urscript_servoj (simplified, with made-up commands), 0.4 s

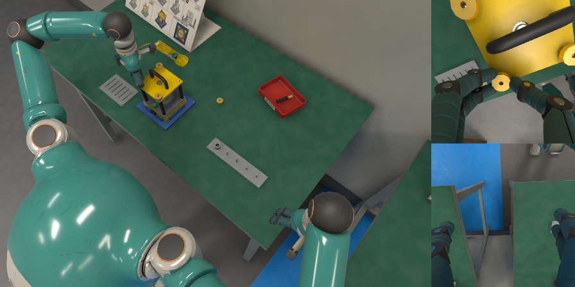R joints 115 127 -54 119 122 -108 -61, 322 -427 203, 1 1 -100, 0 100 1, 126, tips 0 -75 146, 12 74 147, -12 74 147. L joints 130 91 -71 121 -65 100 -55, 419 256 152, 0 0 -100, -45 -89 0, 13, tips 0 15 144, 12 -15 146, -12 -15 146. Torso joints 321. Base. Camera 98 -376 968, 33 31 -89, 65 -76 -2
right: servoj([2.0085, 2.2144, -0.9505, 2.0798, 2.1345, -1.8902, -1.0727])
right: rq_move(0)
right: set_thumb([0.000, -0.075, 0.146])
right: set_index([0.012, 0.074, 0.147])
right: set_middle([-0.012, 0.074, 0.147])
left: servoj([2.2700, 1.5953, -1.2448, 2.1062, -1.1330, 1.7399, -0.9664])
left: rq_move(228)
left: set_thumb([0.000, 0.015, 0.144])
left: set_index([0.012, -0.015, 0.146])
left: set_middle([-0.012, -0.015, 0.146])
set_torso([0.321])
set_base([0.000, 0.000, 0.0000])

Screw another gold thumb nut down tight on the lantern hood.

right: servoj([2.0096, 2.2132, -0.9475, 2.0780, 2.1354, -1.8933, -1.0714])
left: servoj([2.2348, 1.5968, -1.1968, 2.1070, -1.1362, 1.7553, -1.7436])
left: rq_move(255)
left: set_thumb([0.000, 0.006, 0.141])
left: set_index([0.012, -0.009, 0.144])
left: set_middle([-0.012, -0.007, 0.143])
set_torso([0.320])
set_base([0.000, 0.000, -0.0001])
